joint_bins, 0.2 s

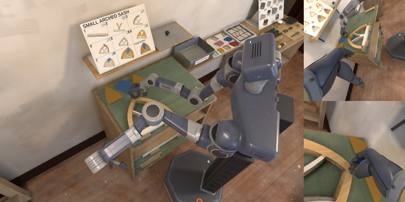R joints -7 33 14 55 4 -49 -19, 644 -175 75, 3 0 -100, 98 18 3, 8, tips 15 34 125, 24 56 126, 6 58 126, -10 41 60, -21 40 54. L joints 1 92 106 57 -78 -107 -141, 521 342 279, -1 0 -100, -9 100 0, 96, tips 15 12 123, 21 -106 124, 4 -106 125, -13 -107 122, -28 -104 102. Torso joints 738. Base. Camera 249 655 1314, 17 -55 -81, -93 -35 4

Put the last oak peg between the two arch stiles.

128 128 128 127 128 129 127 0 128 128 128 128 128 128 128 128 128 128 128 128 128 128 128 128 128 128 128 128 128 128 255 128 128 128 128 128 128 128 128 128 128 128 128 128 128 128 128 128 128 128
